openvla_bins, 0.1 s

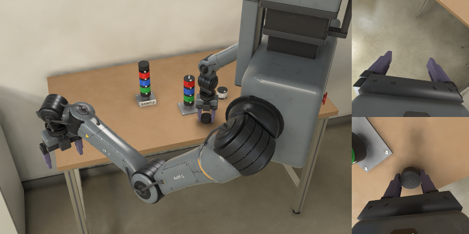R 138 4 2046, 1 75 66, 99 7 -9, 49. L -352 125 1427, -4 70 71, 83 -37 41, 94. Base. Camera 2198, -1 -75 -66

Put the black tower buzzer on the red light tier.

128 122 124 128 127 127 105 128 128 128 128 128 128 255 128 128 128
